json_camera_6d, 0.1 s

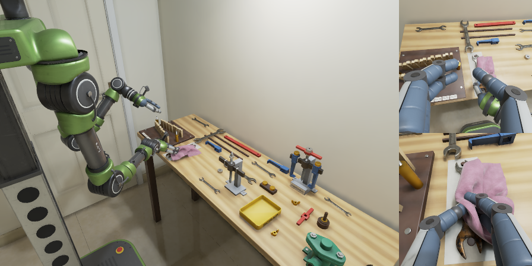R -139 94 1443, 69 24 68, 57 40 -72, 0, tips 0 1 143, 12 7 149, -12 9 149. L -233 -129 1372, 71 39 59, 42 45 -79, 21, tips 0 19 145, 12 -19 147, -12 -19 147. Base. Camera 1679, -2 -87 -50
{"right": {"position": [-0.139, 0.094, 1.443], "rotation": [0.446, -0.885, -0.132, 0.573, 0.396, -0.717], "gripper": 0.000, "thumb": [0.000, 0.001, 0.143], "index": [0.012, 0.007, 0.149], "middle": [-0.012, 0.009, 0.149]}, "left": {"position": [-0.233, -0.129, 1.372], "rotation": [0.570, -0.807, -0.156, 0.418, 0.448, -0.790], "gripper": 0.021, "thumb": [0.000, 0.019, 0.145], "index": [0.012, -0.019, 0.147], "middle": [-0.012, -0.019, 0.147]}, "base": [0.000, 0.000, 0.000]}

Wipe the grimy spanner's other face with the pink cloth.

{"right": {"position": [-0.169, 0.111, 1.422], "rotation": [0.455, -0.881, -0.128, 0.574, 0.400, -0.715], "gripper": 0.000, "thumb": [0.000, 0.027, 0.123], "index": [0.012, -0.025, 0.130], "middle": [-0.012, -0.023, 0.130]}, "left": {"position": [-0.234, -0.129, 1.372], "rotation": [0.570, -0.807, -0.155, 0.418, 0.448, -0.790], "gripper": 0.022, "thumb": [0.000, 0.020, 0.145], "index": [0.012, -0.019, 0.147], "middle": [-0.012, -0.019, 0.147]}, "base": [0.000, 0.000, 0.000]}
